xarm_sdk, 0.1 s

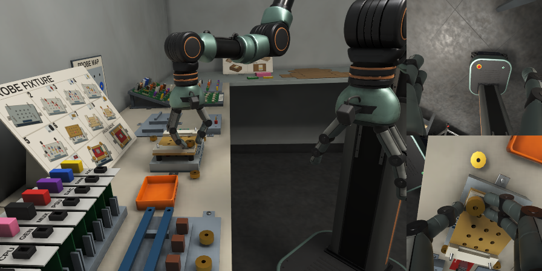R 558 -206 83, 0 0 -100, 95 -31 0, 26, tips 0 -23 145, 12 21 146, -12 21 146. L 484 183 114, 0 0 -100, 0 -100 0, 126, tips 0 75 145, 12 -74 147, -12 -74 147. Base. Camera 941 367 348, -56 -75 -35, -79 61 -5
right.set_servo_cartesian([557.8, -206.0, 83.0, -179.8, 0.0, 72.0])
right.set_gripper_position(179)
right.move_thumb(0.0, -22.6, 144.9)
right.move_index(11.5, 21.1, 146.5)
right.move_middle(-11.5, 20.9, 146.3)
left.set_servo_cartesian([484.2, 182.8, 113.9, 180.0, 0.1, 0.0])
left.set_gripper_position(850)
left.move_thumb(0.0, 75.2, 145.4)
left.move_index(11.5, -74.1, 146.5)
left.move_middle(-11.5, -74.1, 146.5)
base.move(0.0, 0.0, 0.0)

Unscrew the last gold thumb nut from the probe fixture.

right.set_servo_cartesian([558.3, -205.4, 83.5, -179.7, 0.1, 42.8])
right.move_thumb(0.0, -21.9, 144.9)
right.move_index(11.5, 21.0, 146.4)
right.move_middle(-11.5, 20.8, 146.2)
left.set_servo_cartesian([484.1, 182.7, 113.9, 180.0, 0.1, 0.0])
base.move(0.0, -0.1, 0.0)
